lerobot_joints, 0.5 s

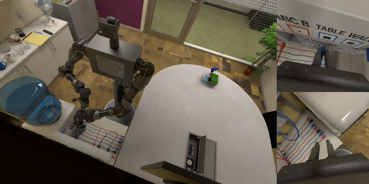R joints 10 38 -60 126 0 -88 101, 367 -207 938, 46 -7 -88, -52 -83 -21, 23. L joints 43 -11 -67 63 -4 -75 71, 602 -110 981, 61 0 -79, 0 -100 0, 13. Torso joints 942. Base. Camera 702 331 2128, -52 -8 -85, -33 94 11
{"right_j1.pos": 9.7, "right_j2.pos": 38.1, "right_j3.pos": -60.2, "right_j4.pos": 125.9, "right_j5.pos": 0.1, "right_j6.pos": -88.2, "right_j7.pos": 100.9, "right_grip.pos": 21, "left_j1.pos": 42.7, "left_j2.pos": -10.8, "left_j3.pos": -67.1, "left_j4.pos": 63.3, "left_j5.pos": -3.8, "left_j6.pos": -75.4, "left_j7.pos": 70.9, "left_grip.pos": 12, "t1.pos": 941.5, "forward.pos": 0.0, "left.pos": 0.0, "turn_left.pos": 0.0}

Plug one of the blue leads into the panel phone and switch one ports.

{"right_j1.pos": 8.8, "right_j2.pos": 37.5, "right_j3.pos": -58.8, "right_j4.pos": 125.5, "right_j5.pos": 0.9, "right_j6.pos": -88.0, "right_j7.pos": 98.8, "right_grip.pos": 21, "left_j1.pos": 43.4, "left_j2.pos": -11.4, "left_j3.pos": -66.9, "left_j4.pos": 61.1, "left_j5.pos": -3.5, "left_j6.pos": -73.7, "left_j7.pos": 70.6, "left_grip.pos": 0, "t1.pos": 941.5, "forward.pos": -0.1, "left.pos": 0.0, "turn_left.pos": 0.0}
